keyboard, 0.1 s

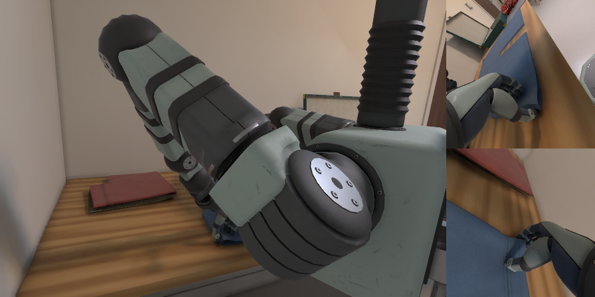R -43 363 1038, 0 100 0, -93 0 36, 43, tips 13 10 105, 18 66 106, 3 65 105, -10 66 102. L 21 362 606, 0 100 1, -66 1 -75, 43, tips 13 -11 105, 18 -66 105, 3 -66 105, -10 -66 102. Base. Camera 1156, 1 22 98, 100 -5 0

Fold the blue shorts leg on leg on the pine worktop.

R> d1 x12 thumb 0 -2 0 index 0 -1 0 middle 0 -2 0 L> d1 w1 x12
